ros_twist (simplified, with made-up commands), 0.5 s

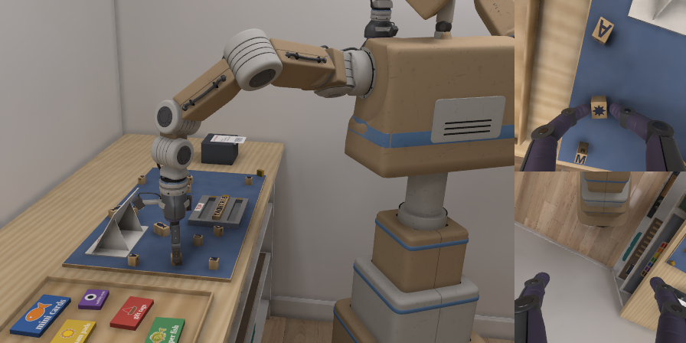R 346 -12 351, 0 0 -100, 0 100 0, 126, tips 0 -74 146, 0 74 147. L -58 674 36, 1 0 -100, 99 -12 1, 24, tips 0 20 146, 0 -20 147. Base. Camera -1132 835 629, 89 -29 -35, -30 -95 2

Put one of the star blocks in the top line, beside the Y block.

right_twist: {linear: {x: 0.000, y: -0.001, z: 0.000}, angular: {x: 0.00, y: 0.00, z: 0.00}}
right_gripper: {position: 0.126}
right_thumb: {thumb_x: 0.000, thumb_y: 0.000, thumb_z: 0.000}
right_index: {index_x: 0.000, index_y: 0.000, index_z: 0.000}
left_twist: {linear: {x: 0.000, y: 0.000, z: 0.002}, angular: {x: 0.00, y: 0.00, z: 0.00}}
left_gripper: {position: 0.002}
left_thumb: {thumb_x: 0.000, thumb_y: -0.010, thumb_z: -0.002}
left_index: {index_x: 0.000, index_y: 0.014, index_z: -0.004}
cmd_vel: {linear: {x: 0.000, y: 0.000}, angular: {z: 0.000}}
